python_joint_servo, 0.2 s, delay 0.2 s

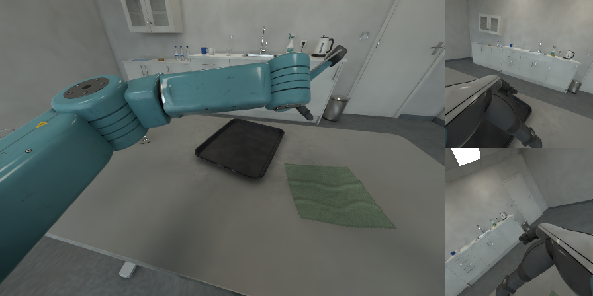R joints 94 40 -8 123 40 -102 107, 628 -281 356, 74 62 -26, 64 -77 0, 96, tips 15 -12 123, 21 106 124, 4 106 125. L joints 128 6 -86 83 43 -76 138, 733 -82 199, 51 -60 -61, -78 -62 -5, 72, tips 15 12 123, 16 -105 124, 6 -44 75. Torso joints 48. Camera 287 20 357, 79 18 -59, 22 -97 0
right.servo_j([1.639, 0.695, -0.135, 2.139, 0.704, -1.775, 1.868])
right.gripper.move(0.096)
right.move_thumb(0.015, -0.012, 0.123)
right.move_index(0.021, 0.106, 0.124)
right.move_middle(0.004, 0.106, 0.125)
left.servo_j([2.233, 0.103, -1.507, 1.448, 0.746, -1.334, 2.409])
left.gripper.move(0.072)
left.move_thumb(0.015, 0.012, 0.123)
left.move_index(0.016, -0.105, 0.124)
left.move_middle(0.006, -0.044, 0.075)
torso.move(0.048)

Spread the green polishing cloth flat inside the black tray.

right.servo_j([1.646, 0.695, -0.136, 2.138, 0.707, -1.779, 1.868])
left.servo_j([2.315, -0.012, -1.620, 1.382, 0.951, -1.543, 2.527])
left.move_index(0.016, -0.106, 0.124)
left.move_middle(0.006, -0.044, 0.074)
torso.move(0.047)
